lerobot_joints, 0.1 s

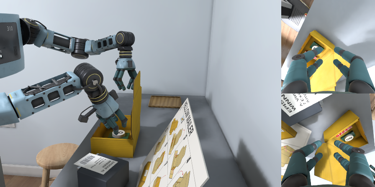R joints 43 31 -45 94 62 -76 -95, 546 -81 158, 24 46 -86, -74 66 15, 30, tips 19 -23 131, 19 23 131, -19 23 131, -19 -23 131. L joints 56 47 -48 91 73 -98 -107, 525 253 203, 4 -15 -99, 77 63 -7, 28, tips 19 22 131, 19 -22 131, -19 -22 131, -19 22 131. Torso joints 744. Base. Camera 723 -844 501, -11 95 -28, 99 12 0
{"right_j1.pos": 42.9, "right_j2.pos": 31.2, "right_j3.pos": -44.5, "right_j4.pos": 93.7, "right_j5.pos": 62.1, "right_j6.pos": -76.1, "right_j7.pos": -95.3, "right_grip.pos": 26, "right_thumb_x.pos": 18.6, "right_thumb_y.pos": -23.0, "right_thumb_z.pos": 130.7, "right_index_x.pos": 18.6, "right_index_y.pos": 22.7, "right_index_z.pos": 131.2, "right_middle_x.pos": -18.6, "right_middle_y.pos": 22.9, "right_middle_z.pos": 131.1, "right_ring_x.pos": -18.6, "right_ring_y.pos": -22.9, "right_ring_z.pos": 130.9, "left_j1.pos": 56.4, "left_j2.pos": 47.0, "left_j3.pos": -48.4, "left_j4.pos": 90.7, "left_j5.pos": 73.2, "left_j6.pos": -98.2, "left_j7.pos": -106.6, "left_grip.pos": 25, "left_thumb_x.pos": 18.8, "left_thumb_y.pos": 22.1, "left_thumb_z.pos": 130.9, "left_index_x.pos": 18.6, "left_index_y.pos": -21.7, "left_index_z.pos": 130.9, "left_middle_x.pos": -18.6, "left_middle_y.pos": -22.0, "left_middle_z.pos": 131.2, "left_ring_x.pos": -18.6, "left_ring_y.pos": 21.9, "left_ring_z.pos": 130.8, "t1.pos": 743.9, "forward.pos": 0.0, "left.pos": 0.0, "turn_left.pos": 0.0}

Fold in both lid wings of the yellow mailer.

{"right_j1.pos": 42.8, "right_j2.pos": 32.2, "right_j3.pos": -39.0, "right_j4.pos": 84.8, "right_j5.pos": 76.9, "right_j6.pos": -71.3, "right_j7.pos": -124.5, "right_grip.pos": 27, "right_thumb_x.pos": 18.7, "right_thumb_y.pos": -23.2, "right_thumb_z.pos": 130.8, "right_index_x.pos": 18.6, "right_index_y.pos": 23.5, "right_index_z.pos": 130.6, "right_middle_x.pos": -18.6, "right_middle_y.pos": 23.2, "right_middle_z.pos": 131.2, "right_ring_x.pos": -18.6, "right_ring_y.pos": -23.3, "right_ring_z.pos": 131.0, "left_j1.pos": 59.1, "left_j2.pos": 47.2, "left_j3.pos": -47.2, "left_j4.pos": 87.4, "left_j5.pos": 77.7, "left_j6.pos": -99.3, "left_j7.pos": -129.1, "left_grip.pos": 25, "left_thumb_x.pos": 18.8, "left_thumb_y.pos": 22.2, "left_thumb_z.pos": 130.8, "left_index_x.pos": 18.6, "left_index_y.pos": -21.6, "left_index_z.pos": 130.9, "left_middle_x.pos": -18.6, "left_middle_y.pos": -22.9, "left_middle_z.pos": 131.3, "left_ring_x.pos": -18.6, "left_ring_y.pos": 22.3, "left_ring_z.pos": 130.7, "t1.pos": 743.9, "forward.pos": 0.0, "left.pos": 0.0, "turn_left.pos": 0.0}
